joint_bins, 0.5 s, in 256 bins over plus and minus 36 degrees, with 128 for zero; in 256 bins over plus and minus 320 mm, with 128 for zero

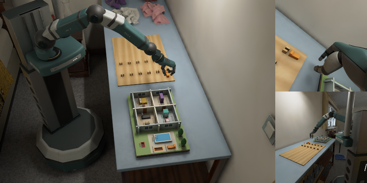R joints -45 56 77 8 -2, 555 509 99, 4 2 -100, 70 72 4, 12, tips 15 28 124, 15 66 126, 6 43 74. Torso joints 668. Base. Camera 1306 -474 1214, -50 48 -72, 69 73 0

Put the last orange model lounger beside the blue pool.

107 150 107 133 107 32 128 128 128 128 128 128 128 128 128 128 128 128 128
